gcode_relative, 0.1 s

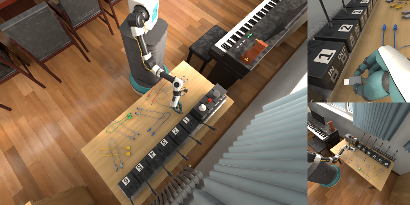R 569 -523 52, 67 -24 -71, -34 -94 0, 3, tips 8 34 124, 17 59 126, 6 45 63, -10 43 56, -22 42 51. Base. Camera 535 -929 1199, -16 31 -94, 89 45 0

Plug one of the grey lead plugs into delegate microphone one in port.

G91 G1 X0.1 Y-0.1 Z0.4 A0.0 B0.0 C0.0 S0.0
